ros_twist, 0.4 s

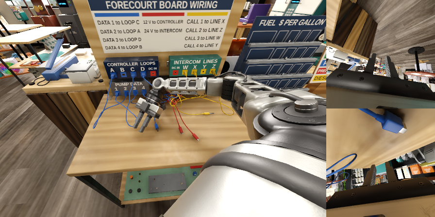R 421 -178 55, -19 76 -62, -97 -24 0, 27. L 445 328 242, 65 0 -76, 0 100 0, 27. Base. Head -40 43. Camera 104 -53 472, 56 -47 -68, -64 -77 0

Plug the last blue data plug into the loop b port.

right_twist: {linear: {x: -0.030, y: -0.042, z: 0.003}, angular: {x: -0.22, y: -0.09, z: 0.53}}
right_gripper: {position: 0.027}
left_twist: {linear: {x: 0.000, y: 0.000, z: 0.000}, angular: {x: 0.00, y: 0.00, z: 0.00}}
left_gripper: {position: 0.027}
cmd_vel: {linear: {x: 0.000, y: 0.000}, angular: {z: 0.000}}
head: {pan: 0.00, tilt: 0.00}
